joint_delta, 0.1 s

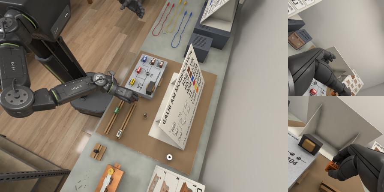R joints 82 62 -111 112 5 -50 106, 574 -267 94, 39 7 -92, 91 -17 38, 12, tips 12 23 105, 19 48 105, 5 49 105, -8 34 51, -18 33 46. L joints 28 54 -32 131 39 -24 128, 491 83 327, 17 -98 12, -97 -14 18, 81, tips 13 10 103, 18 -89 104, 3 -89 105, -11 -90 102, -24 -88 86. Torso joints 767. Base. Camera 714 -563 820, -12 40 -91, 97 23 -2

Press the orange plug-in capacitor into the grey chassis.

R515417518509547415495488t502513497i499493498m500496499r500500499l500500499 L499500500499500501499500 B500500500
